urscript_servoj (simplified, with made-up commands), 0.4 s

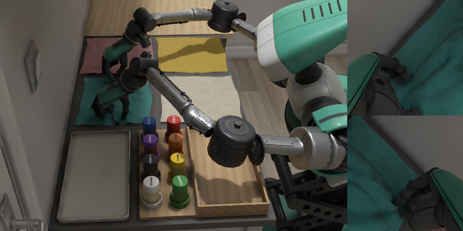R joints 128 53 -86 87 -100 68 -154, 714 -243 25, 0 0 -100, 98 18 0, 0, tips 16 47 121, 24 55 124, 5 54 123, -10 43 56, -22 42 51. L joints 129 12 -90 69 74 -70 46, 718 -50 20, 1 0 -100, -97 26 -1, 47, tips 15 -16 124, 24 -78 125, 7 -78 125, -10 -40 66, -21 -39 59. Torso joints 34. Base. Camera 617 1008 863, -6 -78 -63, -100 7 1
right: servoj([2.2275, 0.9207, -1.5084, 1.5171, -1.7438, 1.1941, -2.6865])
right: rq_move(255)
right: set_thumb([0.016, 0.047, 0.121])
right: set_index([0.024, 0.055, 0.124])
right: set_middle([0.005, 0.054, 0.123])
right: set_ring([-0.010, 0.043, 0.056])
right: set_little([-0.022, 0.042, 0.051])
left: servoj([2.2553, 0.2070, -1.5654, 1.2099, 1.2869, -1.2191, 0.8113])
left: rq_move(129)
left: set_thumb([0.015, -0.016, 0.124])
left: set_index([0.024, -0.078, 0.125])
left: set_middle([0.007, -0.078, 0.125])
left: set_ring([-0.010, -0.040, 0.066])
left: set_little([-0.021, -0.039, 0.059])
set_torso([0.034])
set_base([0.000, 0.000, 0.0000])

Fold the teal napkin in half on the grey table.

right: servoj([2.2263, 0.9185, -1.5089, 1.5130, -1.7435, 1.1931, -2.6883])
right: rq_move(254)
right: set_thumb([0.018, 0.065, 0.112])
right: set_index([0.021, 0.044, 0.120])
right: set_middle([0.005, 0.044, 0.119])
left: servoj([2.2373, 0.2095, -1.5732, 1.2189, 1.2705, -1.2055, 0.8234])
left: set_thumb([0.015, -0.015, 0.124])
left: set_ring([-0.010, -0.041, 0.066])
set_base([0.000, 0.000, -0.0003])
